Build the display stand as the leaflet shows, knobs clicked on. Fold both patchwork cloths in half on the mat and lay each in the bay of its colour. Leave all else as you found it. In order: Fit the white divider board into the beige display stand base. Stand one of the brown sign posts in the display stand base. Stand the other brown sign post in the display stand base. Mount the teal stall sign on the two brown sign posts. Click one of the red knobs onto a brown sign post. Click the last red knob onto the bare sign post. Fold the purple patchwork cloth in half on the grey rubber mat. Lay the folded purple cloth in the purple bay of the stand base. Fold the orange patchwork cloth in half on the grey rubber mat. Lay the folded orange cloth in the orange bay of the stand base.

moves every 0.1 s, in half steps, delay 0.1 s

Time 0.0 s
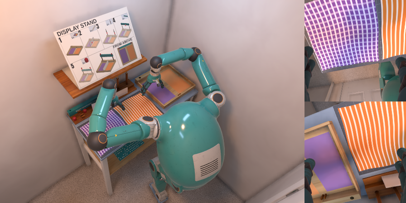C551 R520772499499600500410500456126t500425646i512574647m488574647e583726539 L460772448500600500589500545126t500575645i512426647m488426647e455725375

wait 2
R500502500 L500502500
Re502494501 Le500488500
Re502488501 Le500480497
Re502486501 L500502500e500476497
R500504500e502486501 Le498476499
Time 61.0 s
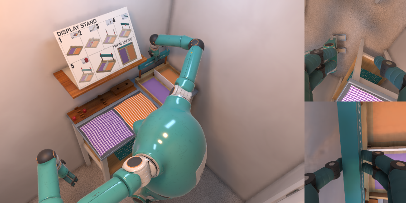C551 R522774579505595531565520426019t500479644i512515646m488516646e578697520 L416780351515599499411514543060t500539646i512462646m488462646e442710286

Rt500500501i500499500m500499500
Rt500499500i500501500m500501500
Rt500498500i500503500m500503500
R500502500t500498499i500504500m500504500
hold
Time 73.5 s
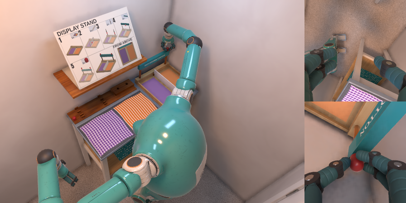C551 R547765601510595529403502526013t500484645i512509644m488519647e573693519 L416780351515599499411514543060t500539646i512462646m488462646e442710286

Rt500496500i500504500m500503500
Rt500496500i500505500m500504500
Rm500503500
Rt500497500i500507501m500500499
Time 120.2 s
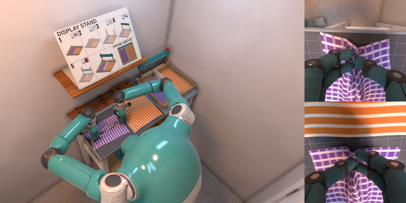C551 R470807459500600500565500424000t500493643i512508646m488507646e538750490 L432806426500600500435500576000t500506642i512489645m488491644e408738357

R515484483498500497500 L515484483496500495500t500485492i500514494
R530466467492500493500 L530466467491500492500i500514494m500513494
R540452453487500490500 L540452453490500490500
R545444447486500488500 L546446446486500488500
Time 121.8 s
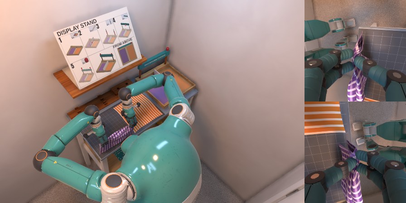C551 R488785438516597482563476426000t500494643i512508646m488507646e539740493 L450785405516597481437524574000t500507642i512489645m488491645e404730351

hold
hold
hold
hold
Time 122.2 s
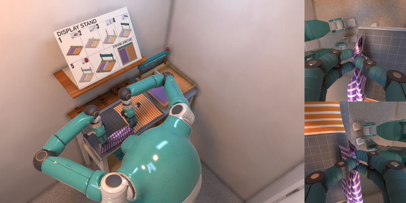C551 R488786438516597482563476426000t500494643i512508646m488507646e539740493 L450785405516597481437524574000t500507642i512489645m488491645e404730351

hold
hold
hold
R484516518 L484516518
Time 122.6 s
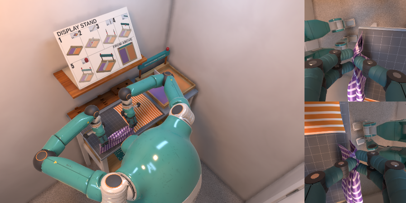C551 R488786438516597482563476426000t500494643i512508646m488507646e539740493 L450785405516597481437524574000t500507642i512489645m488491645e404730351

R468532538501500502500 L467534536501500502500
R460544547507500505500 L460546547507500505500
R459548548512500509500 L459546548513500510500
R460550547517500515500 L459550545517500515500
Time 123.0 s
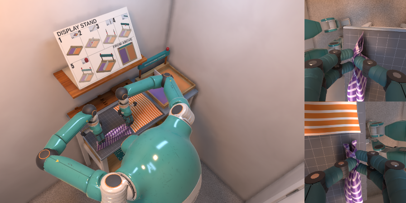C551 R480794447513598486564481426000t500494643i512508646m488507646e538743492 L442794414512598486436519575000t500507642i512489645m488491645e406734354

R462548542519500518500 L462550542519500518500
R465546543518500516500 L465546543518500516500
R465544543516500513500 L464544541516500513500
R467538539509500508500 L464538538510500510500
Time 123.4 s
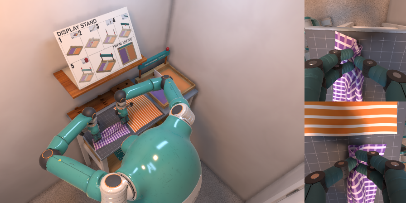C551 R473804456502600498565497424000t500493643i512508646m488507646e539746491 L435803423502600497435504576000t500507642i512489645m488491645e407737355

R469532535504500505500 L469532535
R470526534502500503500 L472524532
R475522530 L475522530503500500500
R486512518 L484514518
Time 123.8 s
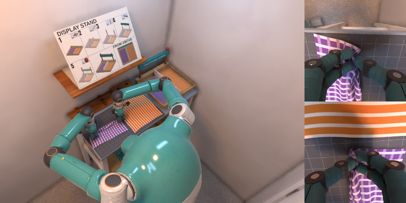C551 R466810464499600501565501424000t500494643i512508646m488507646e537748490 L428809431499600500435499576000t500507642i512489645m488491645e409740359

Ri500484492 Lt500484492
Li500514494
Lm500513494
R500502500m500485493
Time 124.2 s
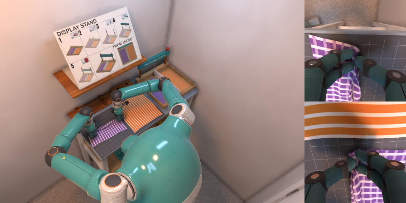C551 R465811465499600501565502424000t500493643i512507646m488507646e536749490 L427811432499600501435499576000t500507643i512490645m488492645e410741360

R498500501t500510494i500491495m500492495 L497498502t500491495i500508496m500507497
R497498502t500495500i500505500m500505500 L497496505t500506500i500497499m500495500
R495496504t500484502i500514501m500515501 L497496505t500516503i500488502m500487502
R495496507t500482502i500516501m500516501 L497496505t500518503i500487502m500485502
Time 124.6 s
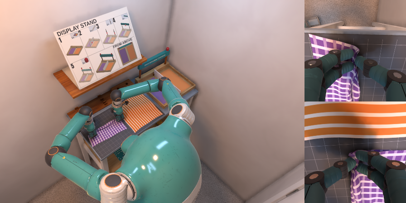C551 R464811466499600501565501424000t500492643i512509645m488509645e536749490 L426810433499600501435499576003t500509643i512489644m488490645e410740360

R495494507t500486502i500512501m500512501 L497494505t500513502m500489502
R495492504t500494501 L497494505t500505500
R495486504t500499500m500501500 L497486505t500501500
R495478504 L497478505
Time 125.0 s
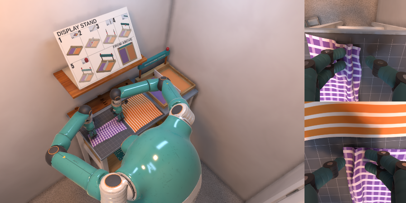C551 R463809467499600501565502424031t500475645i512523646m488523646e535748490 L425809434499600501435499576030t500524645i512477647m488477647e411740361

R498468504 L497468502
R500466503 L498466501
R498476501 L498476501
hold
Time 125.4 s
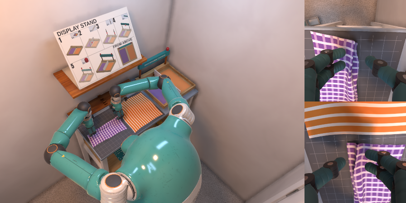C551 R463803468499600501565502424030t500476645i512523647m488523646e535744491 L425802435499600501435498576031t500524645i512477647m488477647e410736362

hold
hold
L519504485t500496500i500505500m500505500
L541508471499500498500t500495500
L547516466i500505500m500506500
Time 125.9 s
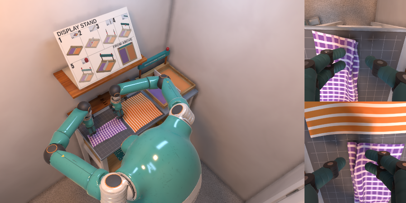C551 R463803468499600501565502424030t500476645i512523647m488523646e535744491 L426802434499600501435498576029t500524645i512477647m488478647e409736361

L541520471497500500500t500495500i500505500m500506500
L524530481t500495500i500505500
L509538493499500498500t500494498i500505498m500505498
L502534499t500498500i500502500m500501500
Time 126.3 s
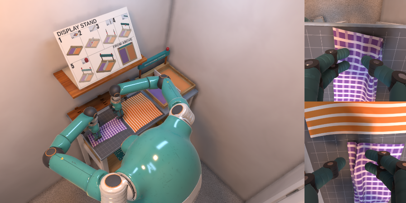C551 R463803468499600501565502424030t500476645i512523647m488523646e535744491 L435808427500600500435500576015t500517645i512484647m488485647e409740358

L500526500
L500512500
hold
hold
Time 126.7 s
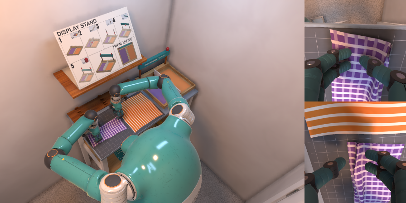C551 R463802468499600501565502424030t500476645i512523647m488523646e535744491 L435812427500600500435500576012t500515645i512486646m488486647e409742358

hold
Li500499500
L503502498m500499500
L510502490
L518502484
L520502480i500498501m500498501
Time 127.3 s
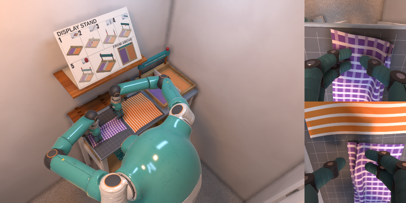C551 R463803468499600501565502424030t500476645i512523647m488523646e535744491 L436812426500600500435500576012t500515645i512487646m488487646e409742358

L520502480m500497501
L520502480
L521502478i500498501
L521502478m500499500
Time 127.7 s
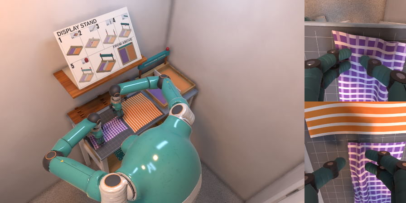C551 R463803468499600501565502424030t500476645i512523647m488523646e535744491 L440812422500600500435500576013t500516645i512486646m488485647e408743356

L520498480m500501500
L510480490m500501500
L497462502i500501500
L479458522
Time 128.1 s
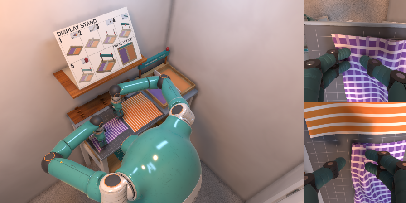C551 R463803468499600501565502424030t500476645i512523647m488523646e535744491 L443809419500600500435500576014t500516645i512485647m488485647e407741354

L463470534
L449480548
L441486554
L447488549
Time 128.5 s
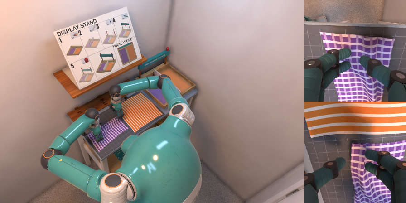C551 R463803468499600501565502424030t500476645i512523647m488523646e535744491 L434803427500600500435501576013t500516645i512486647m488485647e408737359

L458490538
L476496521
hold
L500500500
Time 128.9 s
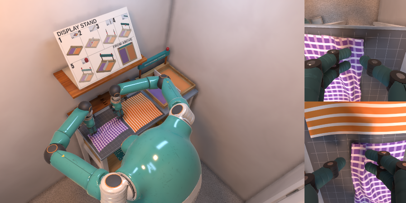C551 R463803468499600501565502424030t500476645i512523647m488523646e535744491 L427801434501600499435501576013t500516645i512486647m488485647e410736362

hold
L503500498
L519506485
L533512471
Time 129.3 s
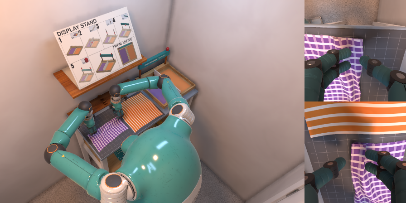C551 R463803468499600501565502424030t500476645i512523647m488523646e535744491 L427801434500600500435500576013t500516645i512486647m488485647e410736362

L533522471
L525530480
L513534490
L505532496
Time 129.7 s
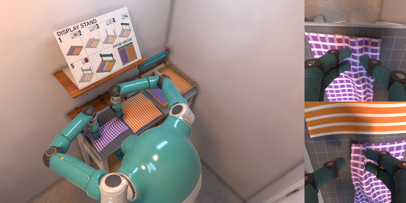C551 R463803468499600501565502424030t500476645i512523647m488523646e535744491 L434806428500600500435500576013t500516645i512486647m488485647e409739359

L500526500
L498522501
L493512508
L487504513
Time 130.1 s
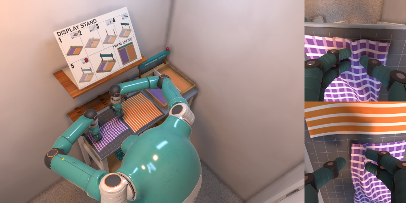C551 R463802468499600501565502424030t500476645i512523647m488523646e535744491 L434812428500600500435500576013t500515645i512485647m488485647e410742359

L484504518
L480504520
L479504519i500503499
L479504519
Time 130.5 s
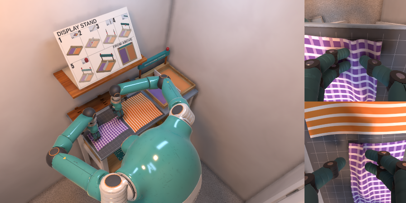C551 R463803468499600501565502424030t500476645i512523647m488523646e535744491 L431812431501600499435501576014t500515645i512483647m488485647e411742361

L479504519
L481500518i500503499
L487488513i500503500
L495472507i500503500
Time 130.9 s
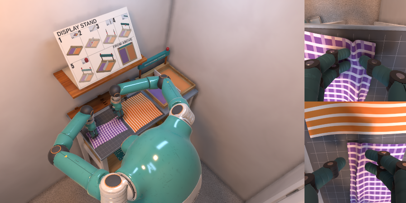C551 R463803468499600501565502424030t500476645i512523647m488523646e535744491 L427812435500600499435501576013t500515645i512485646m488485647e412742363

L495462504i500501500
L491462505i500499500
L485470507
L480476510
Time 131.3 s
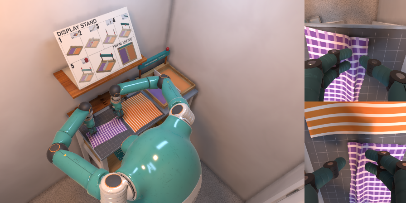C551 R463802468499600501565502424030t500476645i512523647m488523646e535744491 L426805436500600500435500576012t500515645i512487646m488485647e412738364

L486486508
hold
hold
hold
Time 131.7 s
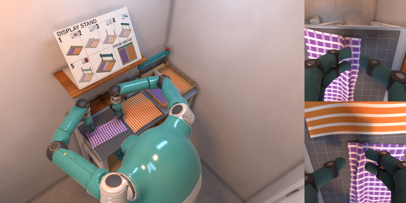C551 R463803468499600501565502424030t500476645i512523647m488523646e535744491 L423801438500600500435500576012t500515645i512486646m488485647e412736364

R491518502496500495500t500492500i500507500m500508500 L499520506496500498500t500509500i500491500m500492500
R484534502493500495500 L497538512495500497500t500510500i500490500m500491500
R487540503495500497500m500506500 L499544511i500492500m500492500
R494536502 L499536506499500498500
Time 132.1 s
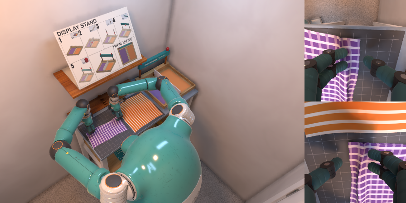C551 R461807468501600498565498424042t500470645i512529647m488529646e532746490 L423807439502600497435503576027t500523645i512478646m488479647e414738367

R499532498 L500532500
R502528499 L499528498
R500518500 L500518500
hold
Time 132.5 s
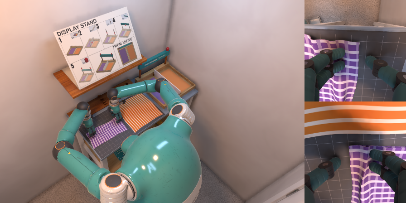C551 R460813468501600498565497424045t500468645i512530646m488530646e532749488 L423812440502600497435504576031t500525645i512476646m488476647e416742368

Rt500500501 L500512500
Lt500501501
Rt500503501i500497501m500497501 Lt500497501i500503501m500504500
Rt500504500i500496500m500496500 Li500504501m500505500
Rt500505500m500495500 Lt500496500
R500512500499500498500i500495500m500495500 Lt500495500i500501500m500505500
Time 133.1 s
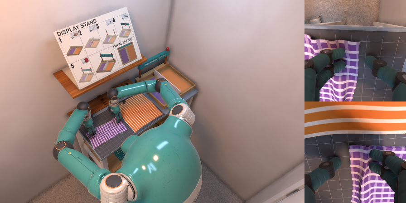C551 R460813468501600498565498424044t500469646i512530646m488530647e532750488 L423812440502600497435503576030t500524646i512476647m488478647e416742368

Rm500495500 Lt500494500m500505500
Rt500505500m500495500 Li500501500m500505500
Rt500505500i500495500m500494500 Lt500494500i500501500m500505500
Lt500493500m500506500
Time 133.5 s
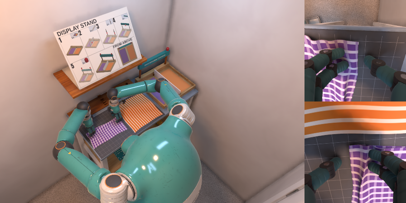C551 R460813468501600498565498424041t500470646i512528646m488528647e532750488 L422812440502600498435503576026t500522646i512475647m488483647e416742368

Rt500501500i500495500m500494500 Lm500506500
Ri500495500m500494500 Lt500492499m500506500
Rm500499500 Lt500491499m500507499
Ri500495500 Lm500507499
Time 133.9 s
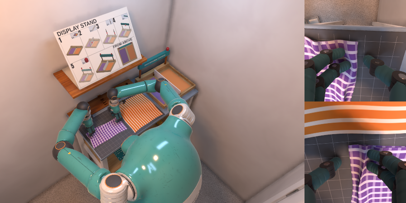C551 R460813468501600498565497424040t500469646i512526647m488525647e532750488 L422812440502600498435502576023t500521647i512476647m488486647e416741368

Rt500501500i500495500 Lt500492499m500502499
Rt500503499i500498499m500497499 Lt500492499
Rt500509498i500493498m500493498 Lt500492499
Rt500516496i500488497m500488497 Lt500491499
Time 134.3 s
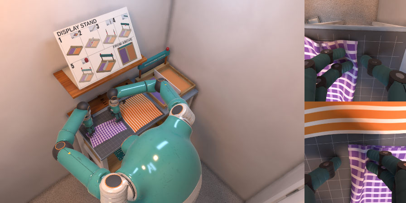C551 R460813468502600498565497424040t500469646i512526647m488525647e531750488 L422812440502600499435502576017t500517647i512477647m488489647e415741368

Rt500521494i500484496m500485496
Rt500518494i500486496m500487496 Lt500491498
Rt500511496i500488497m500489497 Lt500490498
Rt500507498i500491498m500491498
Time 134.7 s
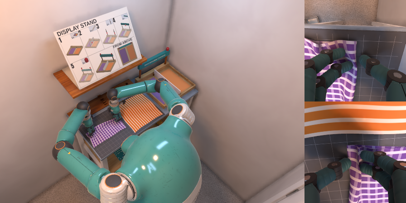C551 R460814468502600497565497424008t500488640i512514643m488512643e531750488 L422812440501600499435502576014t500514647i512477647m488489647e415741368

Rt500493506i500504504m500504504 Lt500492499
Ri500509505m500504505 Lt500492499
Rt500495505m500503504 Lt500493499
Rt500500502m500500502 Lt500495498i500502500m500502500
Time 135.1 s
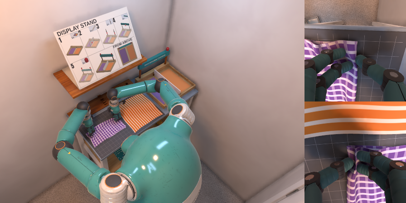C551 R460813468502600498565497424006t500487643i512511644m488509644e531750488 L422812440502600498435502576008t500508647i512477647m488489646e416741368

Rt500501502m500499502 Lt500490495i500507498m500507498
Rt500503501m500498501 L505514493t500483491i500513496m500512495
Rt500503501m500497501 Lt500481489i500515496m500514494
Rt500505500m500496500
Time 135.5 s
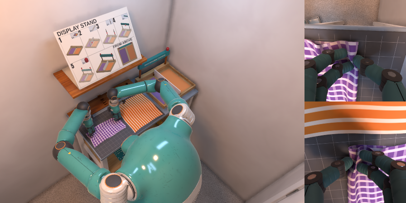C551 R460813468501600498565498424007t500488646i512515646m488508646e532750488 L423812440502600498435503576000t500503645i512484645m488491646e416742368

Rt500505500m500500501
Rt500506500m500501500
Rt500506500
Rt500507499
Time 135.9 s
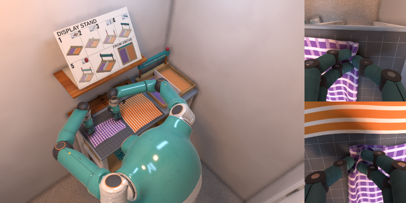C551 R460812468501600498565498424005t500491647i512517646m488509647e532749488 L423812440503600497435504576000t500503644i512487644m488491645e416742368

Rt500508499m500499500
Rt500508496i500496499m500495498
Rt500515493i500490497m500489496
Rt500520489i500485495m500483493
Rt500520489
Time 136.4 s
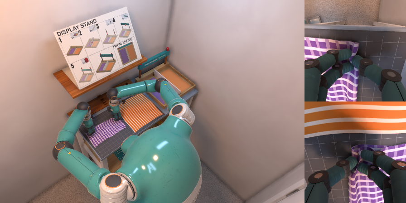C551 R460813468501600498565498424000t500494646i512515646m488509646e532749488 L423812440503600497435504576000t500503644i512487644m488491645e416742368

hold
hold
R506500495502500499500 L502496496501500502500
R508486494503500500500 L505484493502500503500
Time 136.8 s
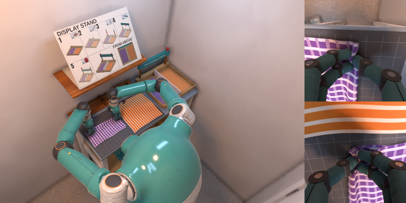C551 R460813468501600498565498424000t500495646i512512645m488509647e532750488 L423812440503600497435504576000t500503644i512487644m488491645e416742368

R506476495i500490496 L506472495502500503500t500484491
R506472495502500503500 L503472495502500503500m500515494
R505486496 L502486496t500484491
R502498499 L502498499i500506498
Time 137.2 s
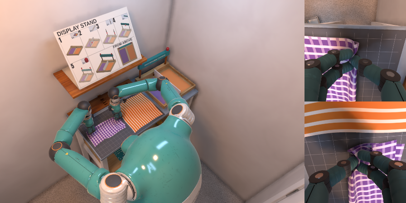C551 R461808467499600500565501424000t500496645i512511645m488509647e533747489 L424807438500600500435500576000t500501644i512488644m488491646e413739366

hold
hold
hold
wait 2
L502506499
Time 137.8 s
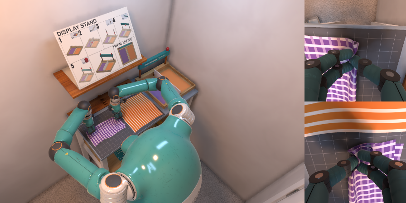C551 R461807467499600500565500424000t500496645i512511645m488509647e533747490 L424807438500600500435500576000t500501644i512488644m488491646e413739366

R502504499
hold
hold
R500502500
R502494496504500502500 L502494496505500503500
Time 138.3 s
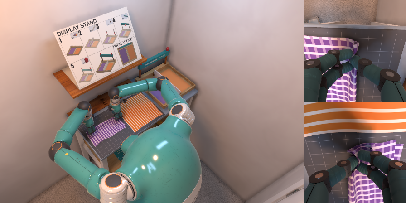C551 R461808467500600500565500424000t500496645i512511645m488509647e533747490 L424807438500600499435500576000t500501644i512488644m488491646e413739366

R505480491511502507500 L505482491512502509500
R510468487516504513500 L510470487516504513500
R513464484518506516500 L512466486518506514500
R512460480517506515500 L511462481517508515500
